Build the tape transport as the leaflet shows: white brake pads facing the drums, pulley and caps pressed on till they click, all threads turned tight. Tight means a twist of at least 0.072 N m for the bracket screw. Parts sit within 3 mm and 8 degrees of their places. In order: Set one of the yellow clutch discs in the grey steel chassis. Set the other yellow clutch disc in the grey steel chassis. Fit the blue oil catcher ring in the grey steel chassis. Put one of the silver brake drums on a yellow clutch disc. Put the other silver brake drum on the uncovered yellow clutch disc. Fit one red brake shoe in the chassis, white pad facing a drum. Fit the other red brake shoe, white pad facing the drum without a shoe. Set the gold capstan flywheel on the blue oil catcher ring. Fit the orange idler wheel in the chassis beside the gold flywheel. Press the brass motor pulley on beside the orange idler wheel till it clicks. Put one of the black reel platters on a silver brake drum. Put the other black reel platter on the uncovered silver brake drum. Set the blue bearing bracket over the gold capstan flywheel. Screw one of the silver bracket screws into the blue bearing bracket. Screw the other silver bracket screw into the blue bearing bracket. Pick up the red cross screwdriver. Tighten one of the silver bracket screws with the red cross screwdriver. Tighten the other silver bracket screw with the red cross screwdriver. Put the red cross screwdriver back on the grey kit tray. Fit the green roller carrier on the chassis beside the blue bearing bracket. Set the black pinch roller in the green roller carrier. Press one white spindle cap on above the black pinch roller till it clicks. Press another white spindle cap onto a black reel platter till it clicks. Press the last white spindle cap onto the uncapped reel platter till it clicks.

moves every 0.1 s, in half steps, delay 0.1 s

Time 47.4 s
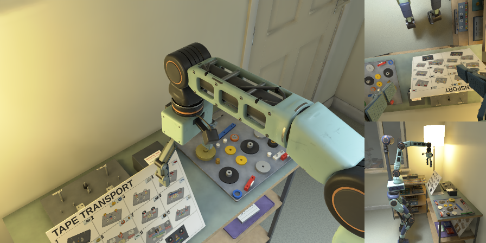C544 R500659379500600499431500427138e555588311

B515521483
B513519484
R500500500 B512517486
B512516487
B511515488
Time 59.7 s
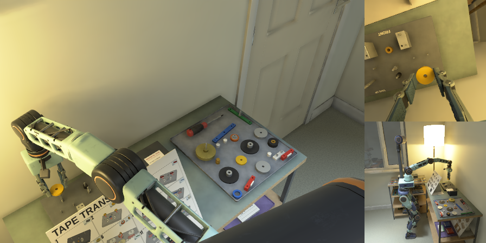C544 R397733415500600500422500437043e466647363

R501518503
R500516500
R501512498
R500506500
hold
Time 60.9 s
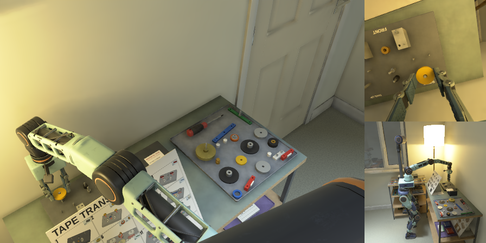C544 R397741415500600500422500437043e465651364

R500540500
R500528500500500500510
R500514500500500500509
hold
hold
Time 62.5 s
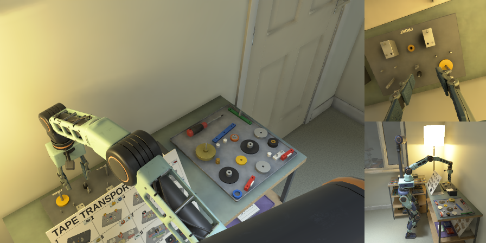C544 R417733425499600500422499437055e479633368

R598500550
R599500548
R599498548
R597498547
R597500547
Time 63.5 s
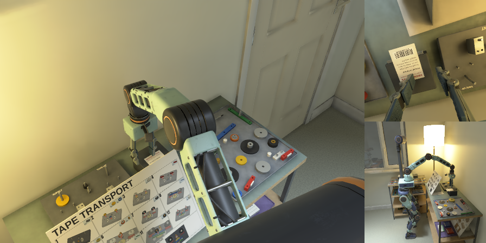C544 R470732451500600500422500437055e506625380

R606500533
R606500524
R608500519
R608502514
R609506512
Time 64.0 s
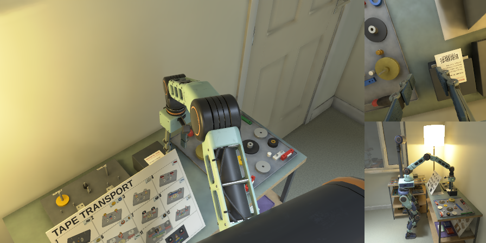C544 R500733459499600500422500437055e521623383

R608512510
R605514511
R607520512
R604526513
R605532511
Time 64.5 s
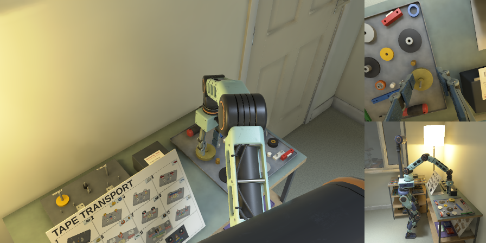C544 R529737462499600500422499437055e535625386

R601536509
R589538508
R575536508
R554532507
R533524504
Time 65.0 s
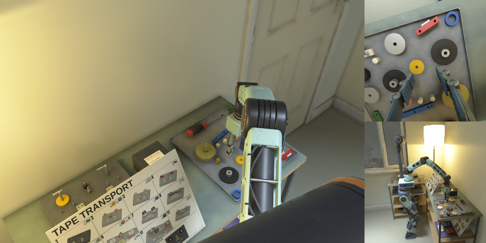C544 R553746465499600500422499437055e546634389

R513512501
hold
R500500500
hold
R500502500
R498510499
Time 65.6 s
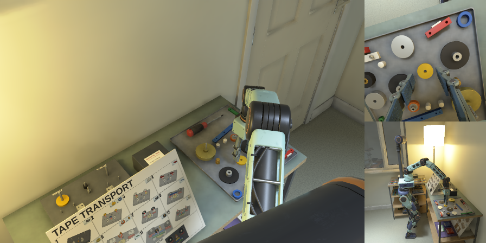C544 R556749465500600500422500437055e547635390

R497520501
R500528500
R500530500
R500524500
R500516500
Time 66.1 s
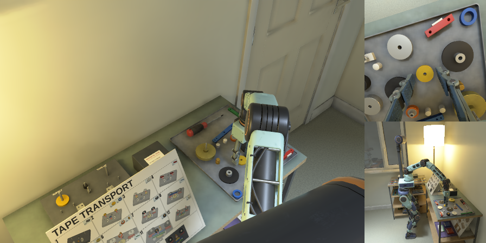C544 R556755465500600500422500437055e547638392

hold
hold
R500500500500500500484
hold
hold
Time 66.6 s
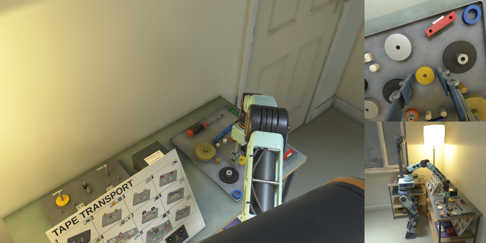C544 R556757465500600500422500437049e547639392

hold
hold
hold
R500486500500500500496
R494470499
R469456497
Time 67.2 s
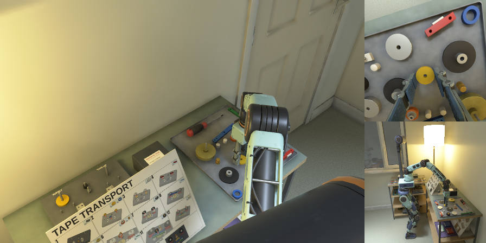C544 R555753465500600500422500437042e547637391

R439448494
R416446492
R406448490
R401454490
R397456490
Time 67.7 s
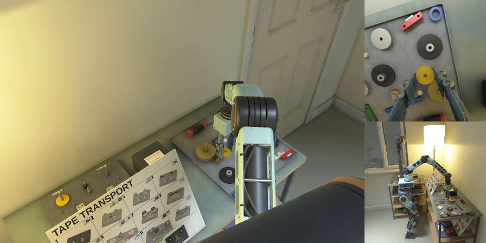C544 R533739463500600500422500437042e535626386

R397466490
R395474489
R393480488
R390486489
R389492489
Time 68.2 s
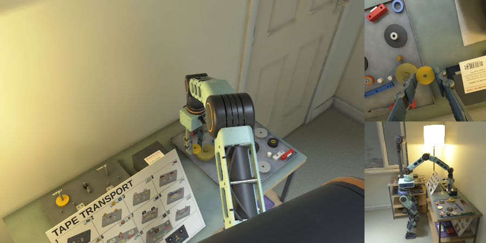C544 R504732459500600500422500437042e521623383

R391498488
R390498485
R391498483
R391498479
R393500475
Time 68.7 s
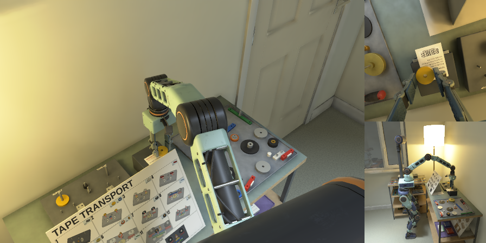C544 R474732455500600500422500437042e506626381

R394500473
R394500473
R394500473
R394500471
R404502474
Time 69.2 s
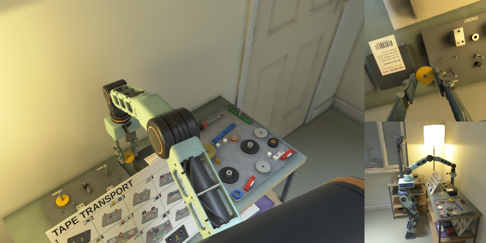C544 R445732447501600500422500437042e491633378

R415506479
R440510486
R463512490
R485508495
hold
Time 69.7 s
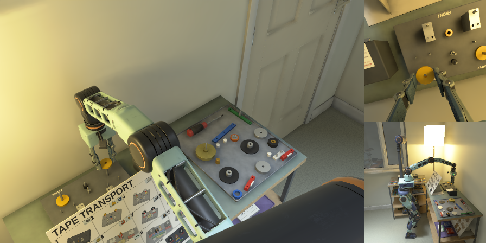C544 R431734443500600500422500437042e484640376

hold
hold
hold
R500506500
R500512500
R500514500
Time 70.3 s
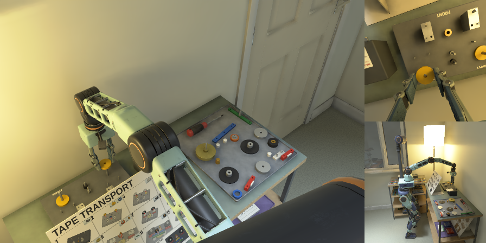C544 R431735443500600500422500437042e484641377

R500510500
R500506500
hold
hold
hold
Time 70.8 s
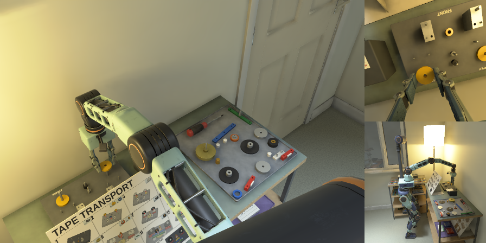C544 R431737443500600500422500437042e483641377

R500514500
R500530500
R500542500
R500546500
R500542500
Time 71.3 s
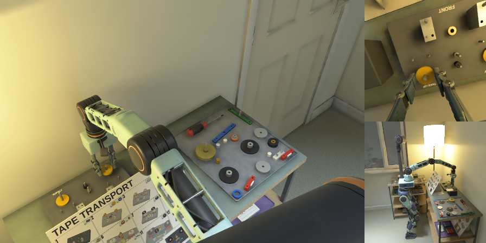C544 R431745443500600500422500437042e482645378

R500528500500500500510
R500512500
hold
R500500500
hold
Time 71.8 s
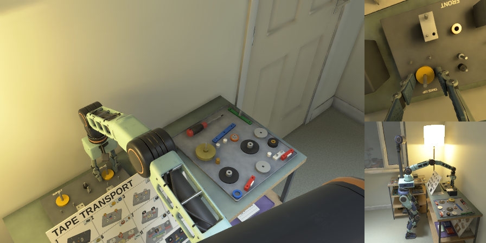C544 R431749443500600500422500437052e482647379

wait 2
R500482500
R502460501500500500460
R508434502500500500460
R522424506500500500460
R555444514500500500460
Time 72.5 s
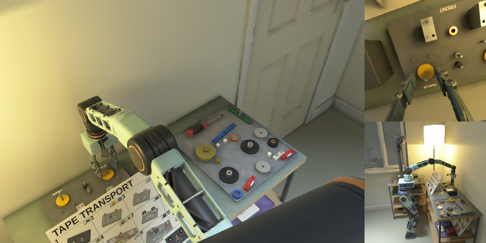C544 R432739443500600500422500437037e485640377

R588476523500500500469
R604496528
R604500528
R600500526
R602500527
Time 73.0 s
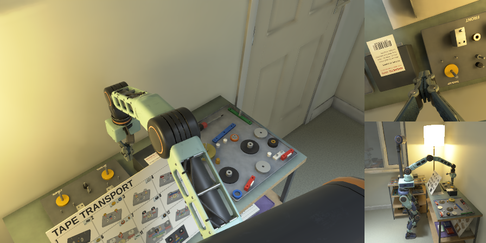C544 R457733450499600500422500437000e499629379

R604500528
R602500527
R604500523
R606500518
R607500507
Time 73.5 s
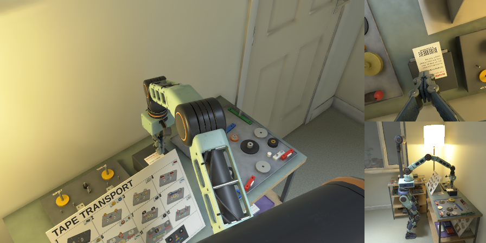C544 R485733457499600500422500437000e513625382

R602500494
R599502475
R595508460499498497500
R589518451e548468478
R585526444
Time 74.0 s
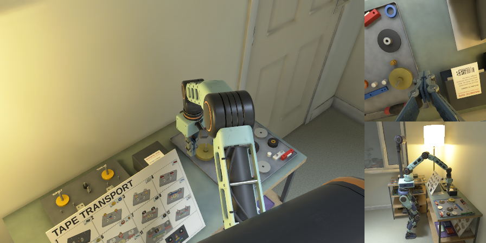C544 R512735452500600500423500436000e527616378

R583530439
R580530440
R582532441
R582534441
R573532447
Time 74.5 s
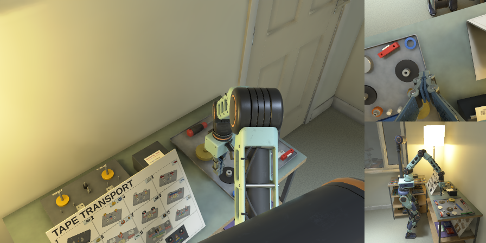C544 R535743436500600500423500436000e538610373

R563530454
R543524469
R524518480
R510510492
hold
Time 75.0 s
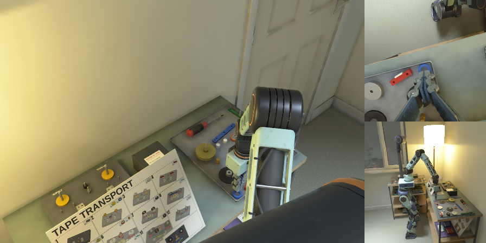C544 R548750427500600500423500436000e544610372

hold
hold
R500510500
R500520500
R500524500
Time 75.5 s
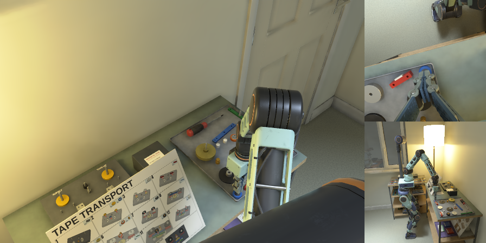C544 R548752426500600500423500436000e544612374

R500522500
R498518499
R499512502
R498508508
R500508515
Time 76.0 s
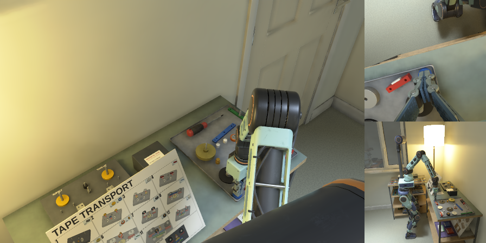C544 R548755427500600500423500436000e544614376

R501508522
R500508524
R500508524
R501508522
R502508521
